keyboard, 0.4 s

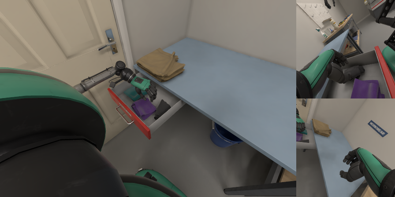R 390 189 73, 1 97 26, 5 -26 96, 30, tips 15 24 124, 21 69 125, 4 69 125, -13 70 122, -28 72 109. L -32 476 406, 29 94 -16, -85 33 42, 32, tips 15 -22 124, 21 -68 126, 4 -70 126, -12 -70 122, -27 -72 109. Base. Head 38 44. Camera 1301, -5 76 65, 100 7 0

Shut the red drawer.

L> a52 r6 s15 q11 l2 x16 thumb 0 -6 -1 index 0 5 -1 middle 0 4 -1 ring 0 3 0 little 0 3 0
